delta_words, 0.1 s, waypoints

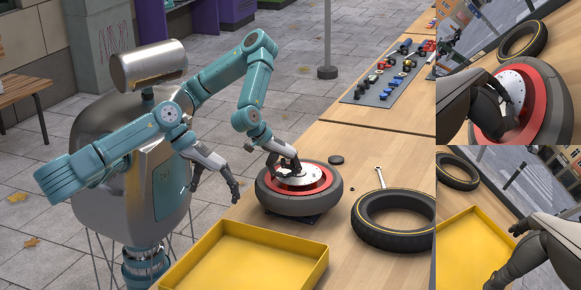R -68 754 1282, 0 100 0, 89 0 -45, 96, tips 15 -12 123, 21 106 124, 4 106 125. L 131 901 1587, 0 100 0, -100 0 -2, 2, tips 17 -34 106, 19 -58 108, 7 -45 63. Base. Camera 1020, -3 44 90, 100 8 0

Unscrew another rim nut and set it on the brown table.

R right 1 near 1 tipaway 0t500500500i500500500 L left 2 away 1 ccw 28 close 2t501497499i501504497m500500500 B500500500
